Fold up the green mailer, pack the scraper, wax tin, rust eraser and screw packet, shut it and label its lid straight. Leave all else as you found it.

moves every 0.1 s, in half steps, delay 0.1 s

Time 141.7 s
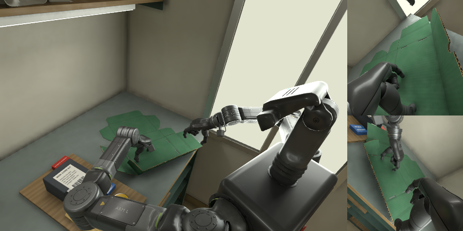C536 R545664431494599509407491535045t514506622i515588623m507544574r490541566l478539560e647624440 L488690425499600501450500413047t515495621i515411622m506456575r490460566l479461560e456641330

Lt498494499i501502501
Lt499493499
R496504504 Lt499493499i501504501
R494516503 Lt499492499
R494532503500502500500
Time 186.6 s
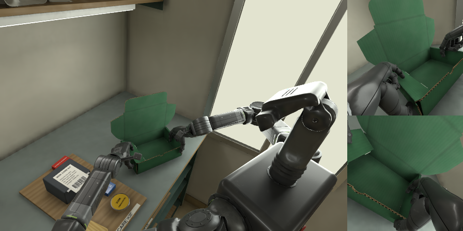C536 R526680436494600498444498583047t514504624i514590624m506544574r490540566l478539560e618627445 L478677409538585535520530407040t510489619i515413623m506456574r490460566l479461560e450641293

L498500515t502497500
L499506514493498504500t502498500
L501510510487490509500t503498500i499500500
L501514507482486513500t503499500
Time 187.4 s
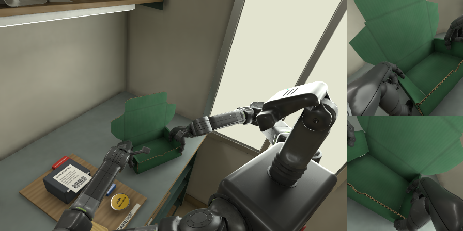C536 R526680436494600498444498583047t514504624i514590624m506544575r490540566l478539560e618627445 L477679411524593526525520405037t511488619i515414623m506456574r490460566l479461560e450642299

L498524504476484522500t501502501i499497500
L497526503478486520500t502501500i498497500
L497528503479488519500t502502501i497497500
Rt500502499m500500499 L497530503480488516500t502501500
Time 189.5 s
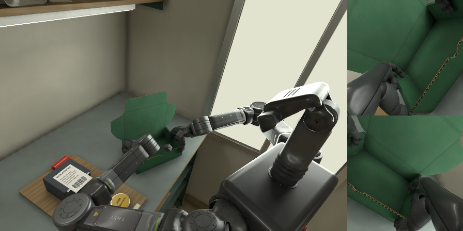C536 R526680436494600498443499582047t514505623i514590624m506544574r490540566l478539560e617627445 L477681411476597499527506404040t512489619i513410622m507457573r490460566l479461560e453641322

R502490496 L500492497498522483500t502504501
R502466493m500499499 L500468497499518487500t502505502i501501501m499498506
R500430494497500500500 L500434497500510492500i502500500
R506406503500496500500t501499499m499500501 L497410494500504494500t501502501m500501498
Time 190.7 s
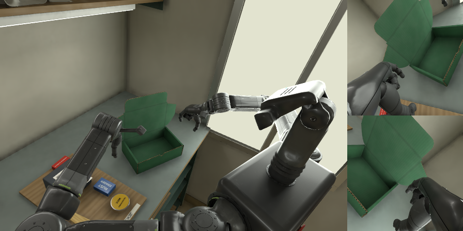C536 R539655450493599509422489561047t515504623i514590624m506544575r490540566l478539560e639614443 L462652397499600500506500400045t515495621i515412622m506457574r490460566l479461560e446625300

R549482550514468503500
R541484541513474502500 L503500500
R523490522
hold
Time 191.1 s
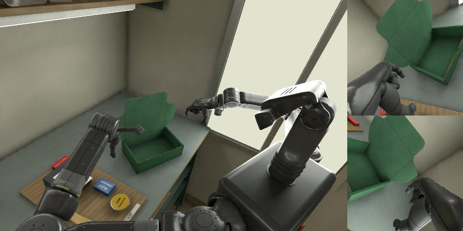C536 R548652459489598517412483544047t515504623i514590624m506544575r490540566l478539560e653614438 L462652397500600500506500400045t514495621i515412622m506457574r490460566l479461560e445625299

hold
hold
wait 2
R503498497
R504498496 L500500497
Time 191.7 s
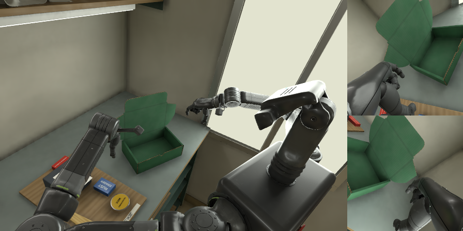C536 R548651459489598517412483543047t515504623i514590624m506544575r490540566l478539560e654614438 L462652397500600500506500400045t514495621i515412622m506457574r490460566l479461560e445625299

R504498496
hold
hold
hold
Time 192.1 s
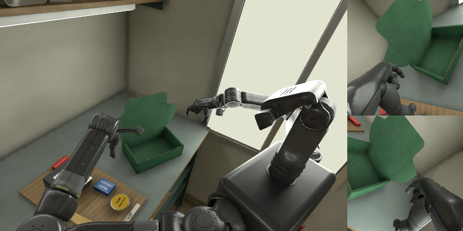C536 R548651458489598517412483543047t515504623i514590624m506544575r490540566l478539560e654614437 L462653397500600500506500400046t514495621i515411622m506457574r490460566l479461560e445625299

Lt500501501i500499501
Lt500505502i500494502
Lt501511503i500488503
Lt502513501i500487501
Lt501512499i500490499
Lt500507499i501495499
hold
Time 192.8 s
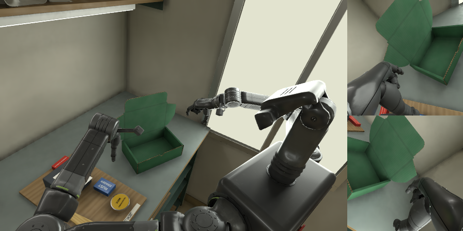C536 R548651458489598517412483543047t515504623i514590624m506544575r490540566l478539560e654614437 L462653397500600500506500400067t516509624i515396624m506457574r490460566l479461560e445625299

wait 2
Ri500501501
Rt500495501i500505501
Rt500490501i500511501
Rt500487500i501513499
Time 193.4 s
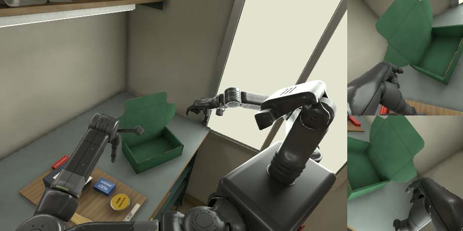C536 R548651458489598517412483543050t515503623i514592624m506544575r490540566l478539560e654614437 L462653397500600500506500400072t515512623i516394624m506457574r490460566l479461560e445625299

Rt500489499i501510499
hold
hold
hold
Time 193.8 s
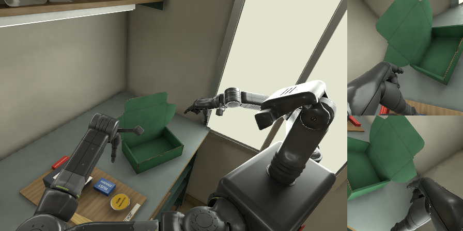C536 R548651458489598517412483543072t515488623i515606624m506544575r490540566l478539560e654614437 L462653397500600500506500400072t515512623i516394624m506457574r490460566l479461560e445625299

Rt500502501i500499500 L502500493t500499500i500501500
Rt500511502i500494502 L495504472500506497500t500494502i499506502
Rt500516501i500489501 L490512444499514496500t500489501i499511501
Rt500513500i500485501 L482520413499522493500t500485501i500515501
Ri500488500 L480524396499526490500i500512500
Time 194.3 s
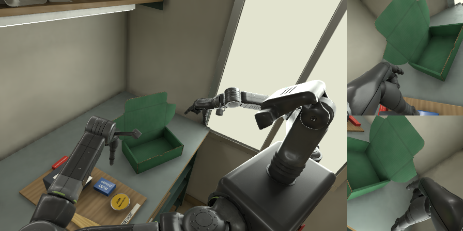C536 R548652459489598517412483543061t515496624i515600625m506544575r490540566l478539560e654614437 L461654392501600500502500400063t515507624i515400625m506457574r490460566l479461560e446625293

Ri500489500 L478526387499528490500t500490500i500505500
Rt500501498i500487500 L476528386498530489500t500495500i500505500
Rt500507500i500488500 L478528384498530489500t500495500i500506500
Rt500513500i500488500 L478528387498530489500t500483499i501519499m500500498r500500498l500500498
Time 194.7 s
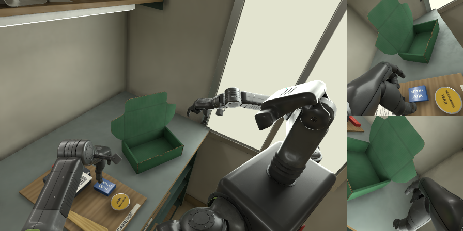C536 R548651458489598517412482543044t515504624i515583625m506544575r490540566l478539560e654614437 L456659371507600498483499401043t515493625i515412625m506457574r490460566l479461560e450622272

Rt500512500i500489500 L478528387498530491500t500498500i500503500m500499500r500500501l501500500
Rt500510500i500495500 L478532390498530491500t500503500i500496500m500500501
Rt500509500i500496500 L481552409498524491500m500500501l500500501
Rt500499500 L487568430499520493500
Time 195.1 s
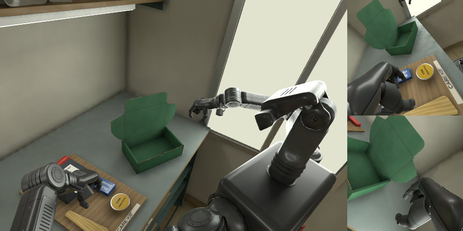C536 R548651458489598517412482543024t515518624i515569625m506544575r490540566l478539560e654614437 L451665348513599495463500407034t515487625i515420625m506456574r490460566l479461559e456615256

Rt501509498i501486497m500500498r500501499l500500499 L493554460
Rt500501500i499499500m500500499r500501500l501500500
Rt500504500i499502500
Rt500503500i500501500m500500501 L501498501497500500500
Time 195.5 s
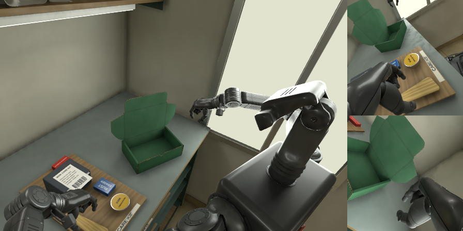C536 R548651458489598517412483543013t515525623i516561624m506544573r490540565l479539559e654614437 L449675339516599493455501410039t515491625i515416625m506456574r490460566l479461560e458613253

Rt501516496i502485495m500500498r500500498l500500498 L501498501
Rt500501500i500500501m500500501r500499500l499500500
Ri499507502m500500501l500500501
Rr500500501l500500501
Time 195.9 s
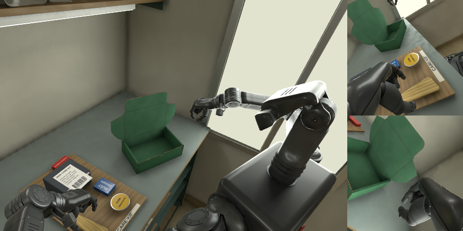C536 R548651458489598517412483543002t516533622i516556623m506544573r490540565l479539559e654614437 L449675339516598492455500410039t515491625i515416625m506456574r490460566l479461560e458613254

Rt500497501
R501498501 L501498501
L500498503
hold
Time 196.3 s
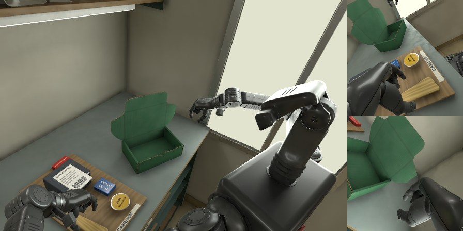C536 R548651458489598517412483543014t515526624i515567626m506544574r490540566l478539560e654614437 L449675339516598492455500410039t515491625i515416625m506456574r490460566l479461560e458613254

L501498501
R501500501
hold
L500510500t500494500i500506500
L499530501500502500500t500488500i500511500
L499548501t500488500i500512500
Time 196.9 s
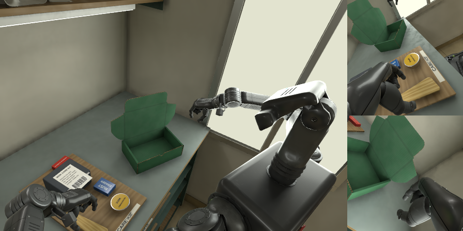C536 R548651458489598517412482543014t515526624i515567626m506544574r490540566l478539560e654614437 L449675339516598492456500410038t515490625i515417625m506456574r490460566l479461560e458614254

L499550501t500490500i500512500
L499542501t500490500i500507500
L501532501t500495500i500505500
L501518501t500499500i500501500
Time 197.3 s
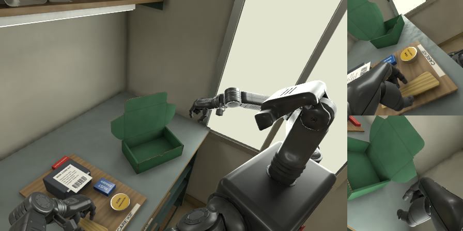C536 R548651458489598517412483543014t515526624i515567626m506544574r490540566l478539560e654614437 L448685339516598492455500411017t515476625i515432626m506457574r490460566l479461560e457616256

Lt500494498i501508498m500500499r500500499l500500499
Lt500490497i501511497m500500497r500500497l500500498
Lt500488497i501512497l501500497
L501504499t500486497i501512497m500500497r500500497
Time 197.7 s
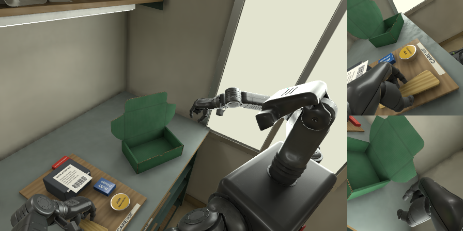C536 R549651458489598517412482543014t515526624i515567626m506544574r490540566l478539560e654614437 L448687340515598492455500411019t515478624i515432625m506456572r490460565l478461558e457617256

L501498499i501513497m500500497r500500497l501500498
L500488500t501484497i502514497m500500497l500500498
L501472501t501483496i502515496m500500497r500500497l500500498
L501452501t501485497i502514497m500500497l500500498
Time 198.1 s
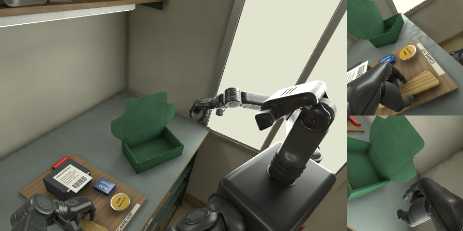C536 R548651458489598517412483543014t515526624i515567626m506544574r490540566l478539560e654614437 L448686339516598492455500411018t515477624i515431625m506456569r491460561l479461555e457617256

L503436500t501491498i502510498m500500497r499500497l500499498
L500444500m500500497r499499498l500499498
L500468500m500499498
Li501510498r500499499l500499499
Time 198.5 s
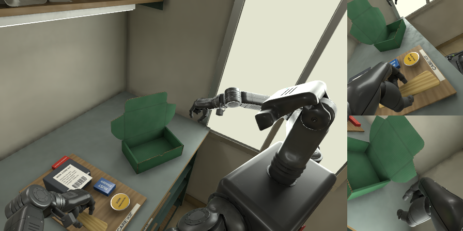C536 R548651458489598517412482543014t515526624i515567626m506544574r490540566l478539560e654614437 L448675339515598492455500411019t515477624i515431626m506456565r490460558l478460553e458614254

hold
L501498501
L501494501r500499499
L501470501
